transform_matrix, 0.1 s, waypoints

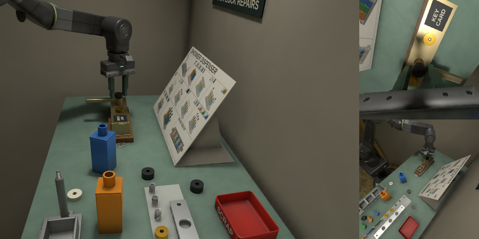R 594 347 113, -1 0 -100, -91 -42 1, 39. Camera 551 -613 498, 25 86 -45, 97 -24 8
matrix: 0.423 -0.906 -0.008 0.594 -0.906 -0.423 -0.001 0.347 -0.003 0.007 -1.000 0.113; gripper: 0.039

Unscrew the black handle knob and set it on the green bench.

matrix: 0.427 -0.904 -0.007 0.595 -0.904 -0.427 -0.001 0.346 -0.003 0.007 -1.000 0.113; gripper: 0.000
